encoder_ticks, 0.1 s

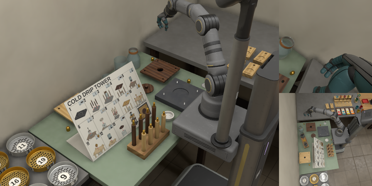R joints 36 32 6 71 -2 41 -16, 561 -292 260, -5 -13 -99, 96 -30 -1, 31, tips 13 17 104, 20 60 105, 5 61 105. Torso joints 516. Base. Camera -432 1190 1237, 48 -61 -63, -79 -62 -1
2453,2407,2120,2854,2028,2511,1867,31,13,17,104,20,60,105,5,61,105,516,0,0,2048

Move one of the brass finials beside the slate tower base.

2364,2521,2046,2779,1957,2468,1995,32,13,17,104,20,62,105,5,62,105,516,0,0,2048
